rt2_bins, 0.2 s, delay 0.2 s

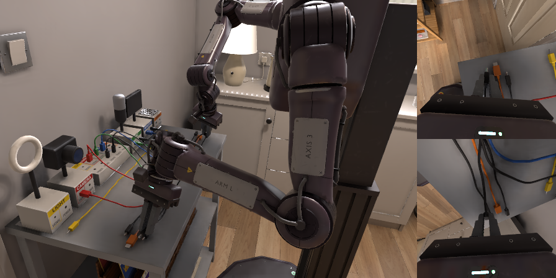R 369 -284 53, 9 -39 -91, 94 -27 21, 11. L 378 269 45, 13 40 -90, 95 -31 0, 11. Base. Camera 125 759 567, 19 -87 -45, -97 -24 5

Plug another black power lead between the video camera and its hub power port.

0 152 150 141 162 110 104 255 146 124 136 128 128 94 255 128 128 128
